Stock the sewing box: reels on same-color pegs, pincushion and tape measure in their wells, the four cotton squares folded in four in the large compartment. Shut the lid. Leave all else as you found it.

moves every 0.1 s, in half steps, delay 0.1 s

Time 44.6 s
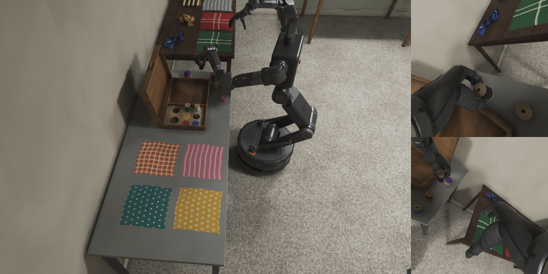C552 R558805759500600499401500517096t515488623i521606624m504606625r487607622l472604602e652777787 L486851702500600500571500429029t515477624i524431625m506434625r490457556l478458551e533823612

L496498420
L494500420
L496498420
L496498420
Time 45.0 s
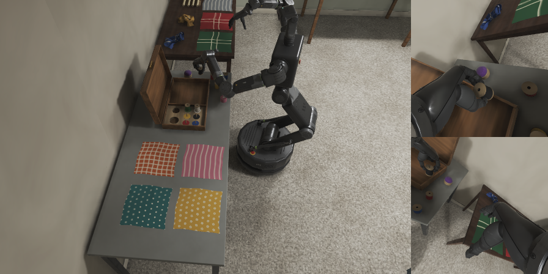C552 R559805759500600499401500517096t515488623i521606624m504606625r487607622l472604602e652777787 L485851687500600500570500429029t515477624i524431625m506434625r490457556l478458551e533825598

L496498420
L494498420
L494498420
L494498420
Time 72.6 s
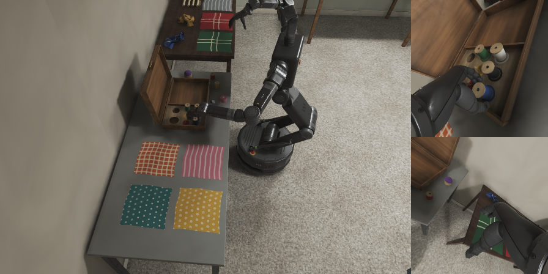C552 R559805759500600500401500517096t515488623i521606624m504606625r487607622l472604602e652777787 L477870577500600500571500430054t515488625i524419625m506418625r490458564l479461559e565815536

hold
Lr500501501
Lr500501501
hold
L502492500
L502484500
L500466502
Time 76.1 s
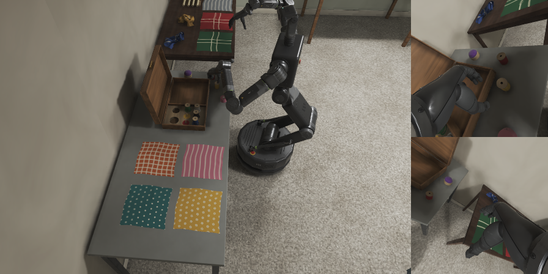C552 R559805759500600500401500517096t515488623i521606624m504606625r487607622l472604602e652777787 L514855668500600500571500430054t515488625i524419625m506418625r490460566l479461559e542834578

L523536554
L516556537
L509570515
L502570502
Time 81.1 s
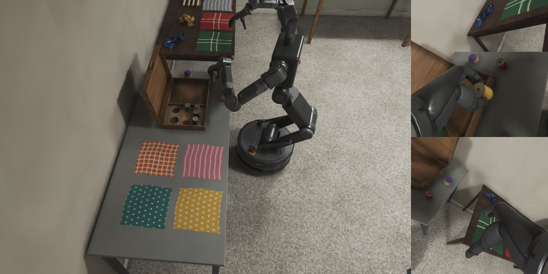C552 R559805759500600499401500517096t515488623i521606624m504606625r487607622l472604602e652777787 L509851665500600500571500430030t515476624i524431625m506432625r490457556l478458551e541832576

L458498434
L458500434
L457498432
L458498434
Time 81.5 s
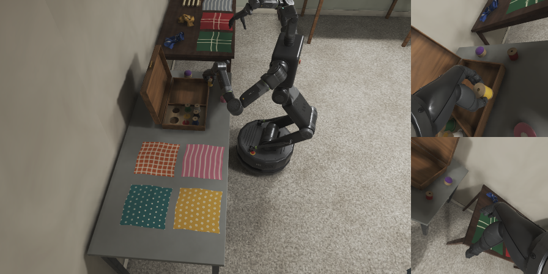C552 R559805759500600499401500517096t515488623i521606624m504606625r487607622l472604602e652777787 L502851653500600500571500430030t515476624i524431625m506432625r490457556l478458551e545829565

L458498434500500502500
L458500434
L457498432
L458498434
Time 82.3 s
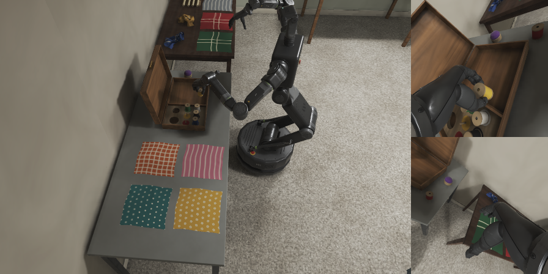C552 R559805759500600500401500517096t515488623i521606624m504606625r487607622l472604602e652777787 L483851626500600500571501430030t515476624i524431625m506432625r490457556l478458551e551822552

L458498434
L458498436e501482488
L458498436
L458498434t503480495
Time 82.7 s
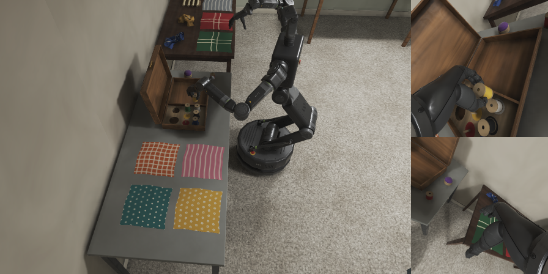C552 R559805759500600500401500517096t515488623i521606624m504606625r487607622l472604602e652778787 L474851613500600501571501430030t515476624i524431625m506432625r490457556l478458551e551819549

L458498434t503479494i498513497
L460498438t503477493i498514496m500508497
L465498445
L472498456
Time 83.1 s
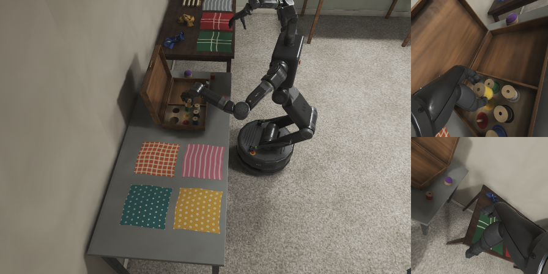C552 R559805759500600500401500517096t515488623i521606624m504606625r487607622l472604602e652778787 L466851600500600501571501430029t515476624i524431625m506432625r490457556l478458551e550818550

L481498470
L490498483
L495496492
hold
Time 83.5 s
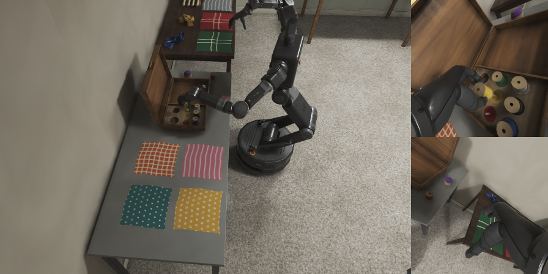C552 R558805759500600500401500517096t515488623i521606624m504606625r487607622l472604602e652778787 L462851594500600500571501430029t515476624i524431625m506432625r490457556l478458551e549818551

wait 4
L502498502
hold
L502498502
hold
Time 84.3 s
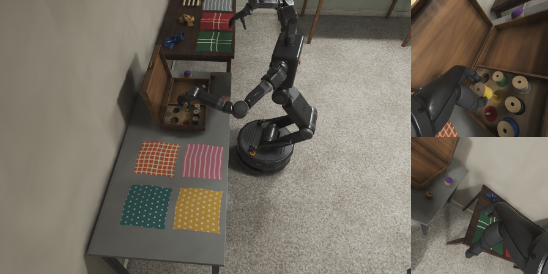C552 R558805759500600500401500517096t515488623i521606624m504606625r487607622l472604602e652778787 L462851594499600500571501430029t515476624i524431625m506432625r490457556l478458551e549818551

hold
L502498500
L502502500
L502506500
L502508502
L502510502500502500500
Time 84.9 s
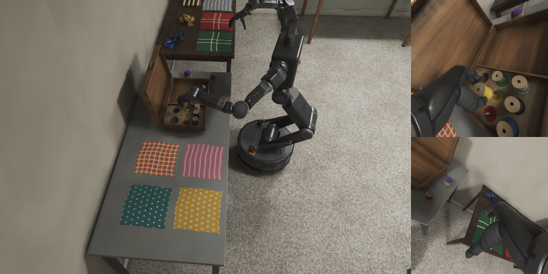C552 R559805759500600500401500517096t515488623i521606624m504606625r487607622l472604602e652778787 L462853594499600500571501430029t515476624i524431625m506432625r490457556l478458551e549818551

L502510502
L500510502
L500510502
L502510502
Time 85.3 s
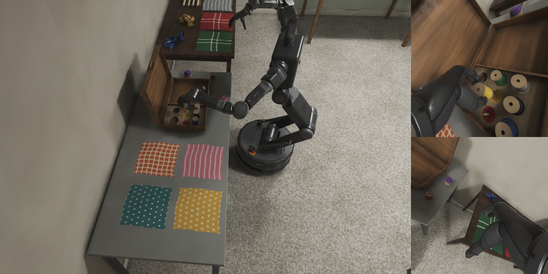C552 R558805759500600500401500517096t515488623i521606624m504606625r487607622l472604602e652778787 L462856595500600500570501429029t515476624i524431625m506432625r490457556l478458551e549819551

L502510500
L502508500
L502510500
L502510500t502478494i498515496m500508498
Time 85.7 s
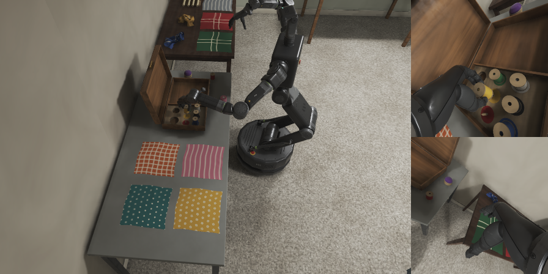C552 R559805759500600500401500517096t515488623i521606624m504606625r487607622l472604602e652778787 L462858594500600500570501429029t515476624i524431625m506432625r490457556l478458551e550820551

L500510500
L500508500
L502508500
L502508500
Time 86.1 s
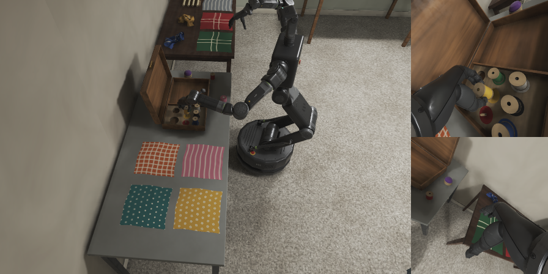C552 R558805759500600500401500517096t515488623i521606624m504606625r487607622l472604602e652778787 L462860594500600500570500429029t515476624i524431625m506432625r490457556l478458551e550821552

L502508500
L500508500
L500508500
L502508500
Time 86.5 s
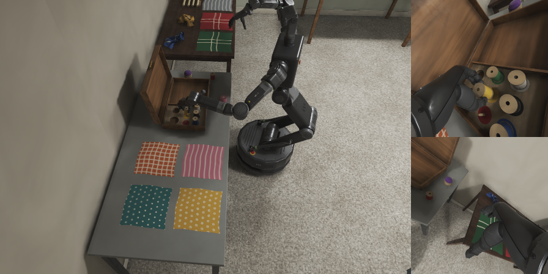C552 R558805759500600500401500517096t515488623i521606624m504606625r487607622l472604602e652778787 L462862594499600500570501429029t515476624i524431625m506432625r490457556l478458551e550822552

L502510500
L502508500
L502508502
L502508502
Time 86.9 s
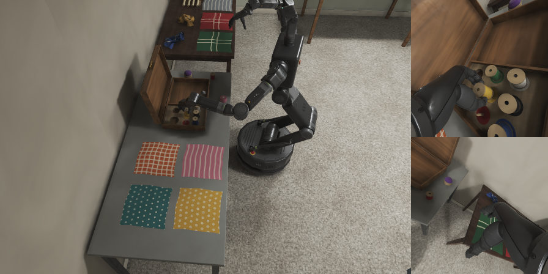C552 R559805759500600500401500517096t515488623i521606624m504606625r487607622l472604602e652778787 L462865595500600500570501429029t515476624i524431625m506432625r490457556l478458551e550823552

L502510500
L500510500
L500508500
L502508500
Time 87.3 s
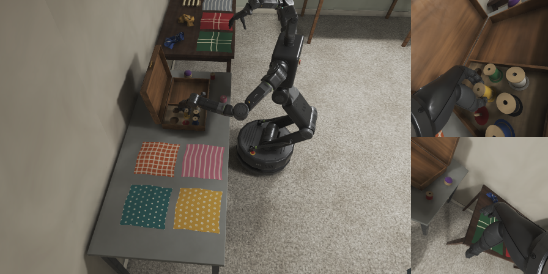C552 R558805759500600500401500517096t515488623i521606624m504606625r487607622l472604602e652778787 L462867595500600500570501429029t515476624i524431625m506432625r490457556l478458551e550823552

L502508500
L502508502
L502508500
L502508500
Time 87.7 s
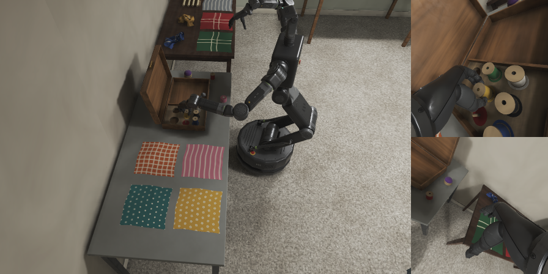C552 R558805759500600500401500517096t515488623i521606624m504606625r487607622l472604602e652778787 L462869595499600500570501429029t515476624i524431625m506432625r490457556l478458551e551824553

hold
L502504500
hold
Lt504478494i497515495
L500498500
hold
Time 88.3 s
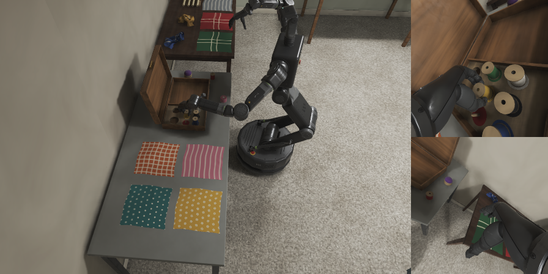C552 R559805759500600500401500517096t515488623i521606624m504606625r487607622l472604602e652778787 L462869595499600501570501429029t515476624i524432625m506432625r490457556l478458551e551824553

hold
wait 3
L502500500t501488498i499508499m500504499
Lt499500500i500501500m500501500
Lt500501500i500499500m500499500
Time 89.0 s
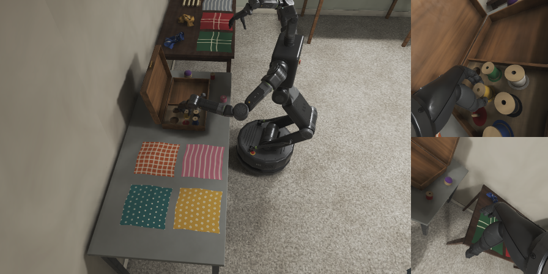C552 R559805759500600500401500517096t515488623i521606624m504606625r487607622l472604602e652778787 L462869595499600500570501429031t515478625i524431626m506432625r490457556l478458551e551824553

L502500500t500501500i500498500m500498500
Lt501501500i500498500m500498500
Lt501502500i500498500m500497500
Lt500507500i500492500m500490500r500501504l500501503
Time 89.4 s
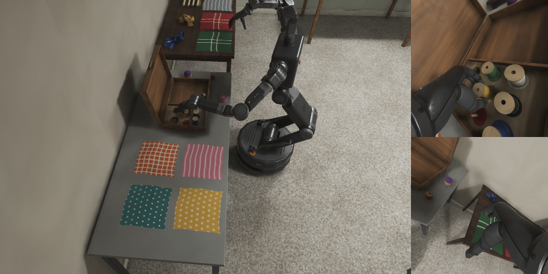C552 R558805759500600500401500517096t515488623i521606624m504606625r487607622l472604602e652778787 L462869595500600500570500429037t516480625i524428626m506429625r490457556l478458551e551824553

Lt500509500i500490500m500489500
Li500493500r500502507l501502506
Ll501501503
Lt500501500r500500503l500500503
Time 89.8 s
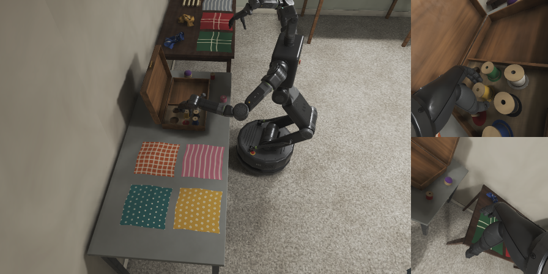C552 R559805759500600500401500517096t515488623i521606624m504606625r487607622l472604602e652778787 L462869595500600500570500429054t516488625i524419626m506419626r490459563l478460556e551824553

Lr500500502l500500502
Lr500500502
hold
Lr500500502l501500501
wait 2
L502488500l500501501
L502478500
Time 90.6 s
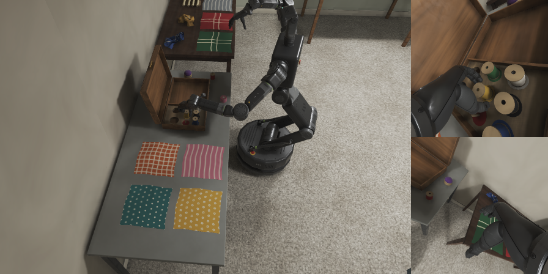C552 R559805759500600500401500517096t515488623i521606624m504606625r487607622l472604602e652778787 L462869595500600500570501429054t515488625i524419626m506418626r490459566l479460559e551824553

L502460500
L502446502
L505432512
L510432523
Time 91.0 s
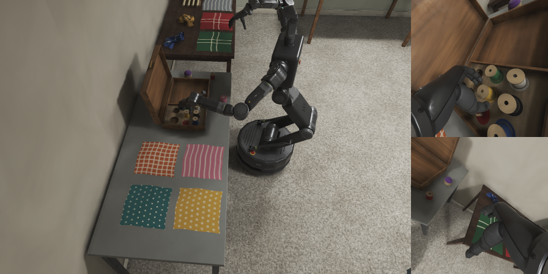C552 R558805759500600500401500517096t515488623i521606624m504606625r487607622l472604602e652778787 L462859595499600500570501429054t515488625i524419626m506418626r490459566l479461560e550821552

L520452544
L528476564
L533492577
L533498577
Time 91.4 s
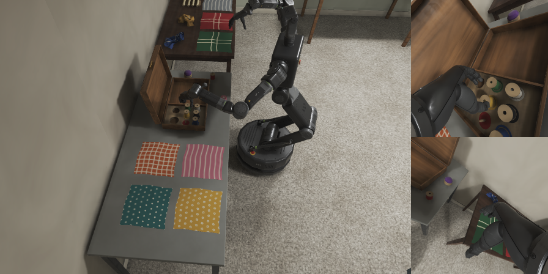C552 R559805759500600500401500517096t515488623i521606624m504606625r487607622l472604602e652778787 L467852607499600500570501429054t515488625i524419626m506418626r490459566l479461560e549821552

L533500575
L533500575
L533500575
L533500575
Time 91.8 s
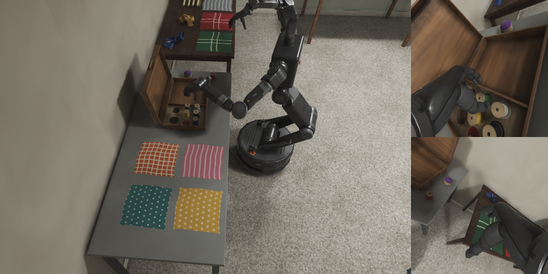C552 R559805759500600500401500517096t515488623i521606624m504606625r487607622l472604602e652778787 L474853622499600500570501429054t515488625i524419626m506418626r490459566l479461560e548823556

L533500577
L531500575500498500500
L531500575e483508534
L533498573
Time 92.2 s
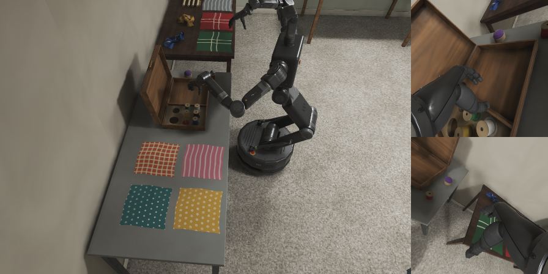C552 R559805759500600500401500517096t515488623i521606624m504606625r487607622l472604602e652777787 L480853636499600500571500430054t515488625i524419626m506418626r490459566l479461560e545826562

L533500573
L533502575
L533500575
L533500575
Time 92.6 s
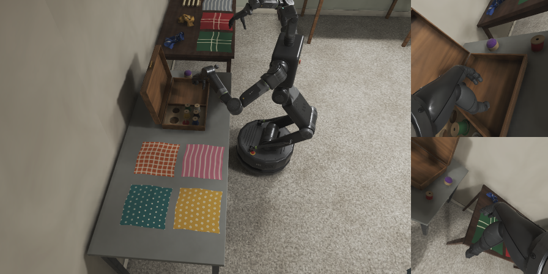C552 R559805759500600500401500517096t515488623i521606624m504606625r487607622l472604602e652777787 L486853652500600500571500430054t515488625i524419626m506418626r490459566l479461560e541829571

L533500575
L533500573
L533498573
L533498573
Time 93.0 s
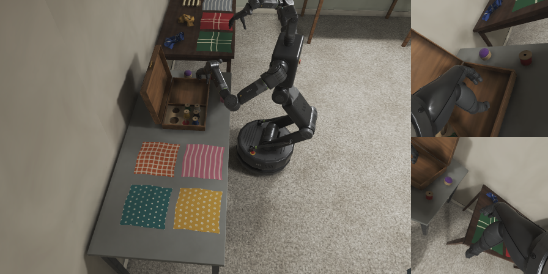C552 R559805759500600500401500517096t515488623i521606624m504606625r487607622l472604602e652777787 L494854669500600500571500430054t515488625i524419626m506418626r490459566l479461560e539831583

L533500573
L533502573
L533500573
L533498573
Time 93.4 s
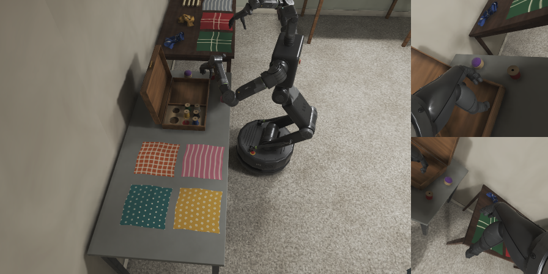C552 R559805759500600500401500517096t515488623i521606624m504606625r487607622l472604602e652777787 L500854683500600500571500430054t515488625i524419626m506418626r490459566l479461560e537833596

L533500573e494496565
L533504573
L528520564
L525538552
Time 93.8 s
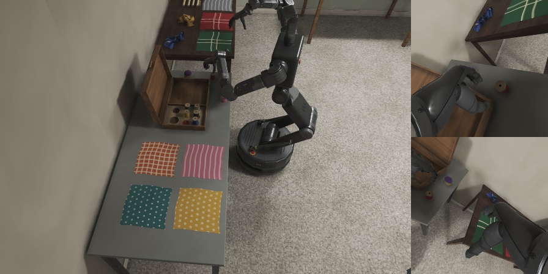C552 R559805759500600499401500517096t515488623i521606624m504606625r487607622l472604602e652777787 L506855698500600500571500430054t515488625i524419626m506418626r490459566l479461560e537833609

L517560531
L507570513
L502570500
L502556498
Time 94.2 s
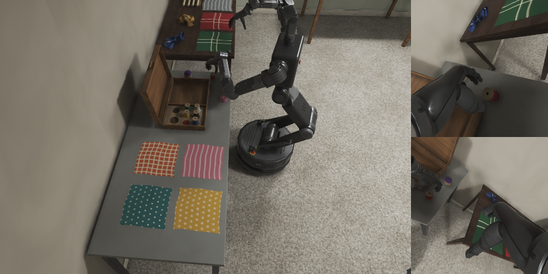C552 R559805759500600499401500517096t515488623i521606624m504606625r487607622l472604602e652777787 L509868704500600500571500430054t515488625i524419626m506418626r490459566l479461560e541839611

L502540498
L500524498
hold
hold
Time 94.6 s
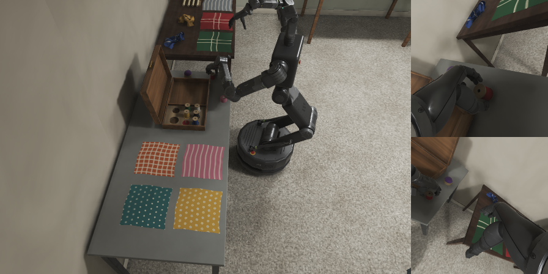C552 R559805759500600499401500517096t515488623i521606624m504606625r487607622l472604602e652777787 L509876704500600500571500430054t515488625i524419626m506418626r490459566l479461560e543841611

hold
L502498498500500498500
Lt500497500i500503500m500503500
Lt500495500i500505500m500505500
Li500505500m500505500
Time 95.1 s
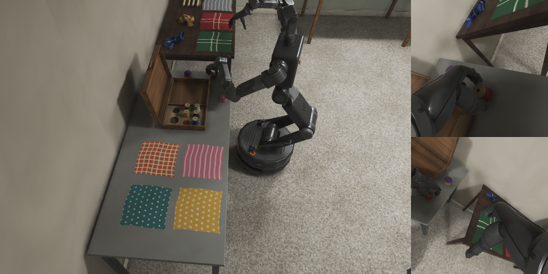C552 R559805759500600499401500517096t515488623i521606624m504606625r487607622l472604602e652777787 L509876704500600500571499430051t516486625i524421626m506420626r490459566l479461560e543841611

Lt499495500i500506500m500505500
Lt499495500i500506500m500505500
Li500506500m500505500
Lt500495500i500506500m500506500
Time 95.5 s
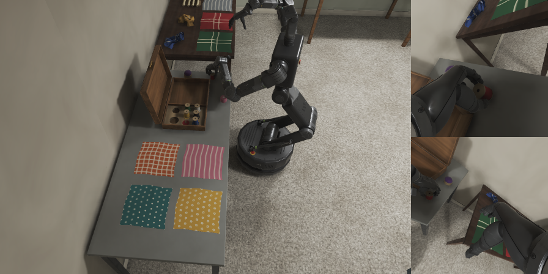C552 R559805759500600499401500517096t515488623i521606624m504606625r487607622l472604602e652777787 L509876705500600500571499430038t515480625i524428626m506427626r490459566l479461560e543841611

Lt500495500i500506500m500506500
Lt500499500i500502500m500506500
Lm500506499
Lt501489497i499506498m500503498r500500499l500500499
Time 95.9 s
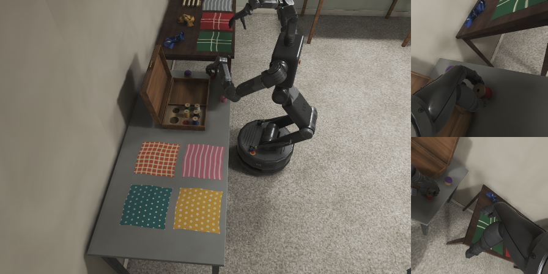C552 R559805759500600499401500517096t515488623i521606624m504606625r487607622l472604602e652777787 L509876705500600500571500430032t514480625i524432626m506433626r490459566l479461560e543841611

Lt502479495i499510497m500506497r500500497l501500497
hold
Lr500500497l501499497
Li498510498m499507498r500500497l501499497
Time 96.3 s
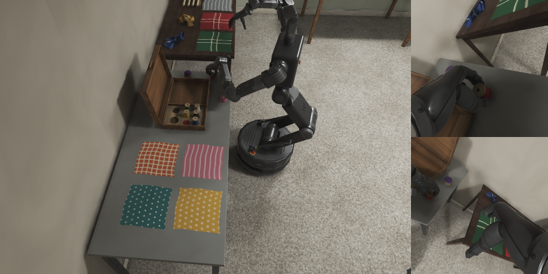C552 R559805759500600499401500517096t515488623i521606624m504606625r487607622l472604602e652777787 L509876705500600500571499430029t515477624i524433625m507433625r490460564l479461557e543841611

Lr500500497
Lt502481495i498511497r500500497l500500498
Lt502480495m500508497r500500497l500500498
Ll500500498
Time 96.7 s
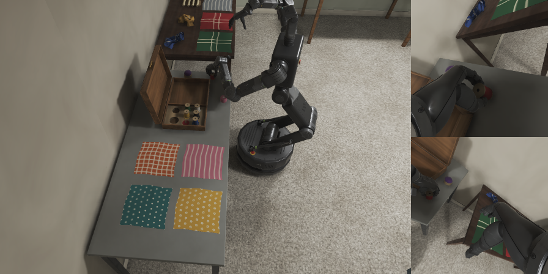C552 R559805759500600499401500517096t515488623i521606624m504606625r487607622l472604602e652777787 L509876705500600500571499430029t515477624i524433626m506433625r490460560l479460554e543841611

Lr500499497l500499498
L500498496t502479495i499512497
hold
L500496496m500509497r499499499l500499499
